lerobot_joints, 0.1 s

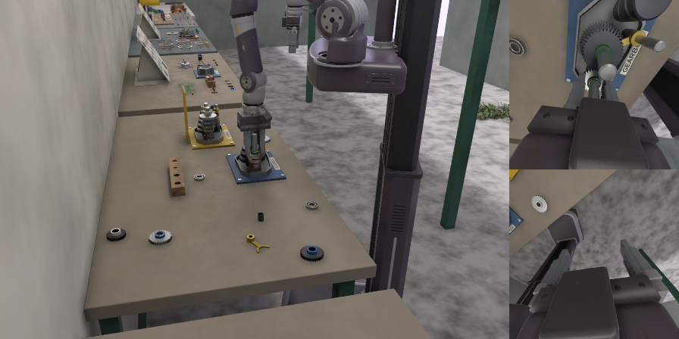R joints 54 25 0 132 1 22 -55, 239 -434 311, 0 0 -100, 0 -100 0, 94. L joints -24 51 34 106 1 -10 -42, 307 79 85, 0 1 -100, -90 -43 0, 33. Torso joints 927. Base. Camera 61 1400 648, 17 -89 -43, -98 -18 -1
{"right_j1.pos": 54.0, "right_j2.pos": 25.5, "right_j3.pos": -0.2, "right_j4.pos": 132.5, "right_j5.pos": 0.6, "right_j6.pos": 22.3, "right_j7.pos": -54.6, "right_grip.pos": 100, "left_j1.pos": -24.0, "left_j2.pos": 50.6, "left_j3.pos": 34.0, "left_j4.pos": 105.7, "left_j5.pos": 0.9, "left_j6.pos": -10.1, "left_j7.pos": -41.6, "left_grip.pos": 35, "t1.pos": 927.0, "forward.pos": 0.0, "left.pos": 0.0, "turn_left.pos": 0.0}

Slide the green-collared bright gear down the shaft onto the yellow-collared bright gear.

{"right_j1.pos": 54.0, "right_j2.pos": 25.5, "right_j3.pos": -0.2, "right_j4.pos": 132.5, "right_j5.pos": 0.6, "right_j6.pos": 22.3, "right_j7.pos": -54.6, "right_grip.pos": 100, "left_j1.pos": -24.1, "left_j2.pos": 50.2, "left_j3.pos": 34.0, "left_j4.pos": 106.0, "left_j5.pos": 1.1, "left_j6.pos": -10.1, "left_j7.pos": -41.7, "left_grip.pos": 41, "t1.pos": 926.9, "forward.pos": 0.0, "left.pos": 0.0, "turn_left.pos": 0.0}
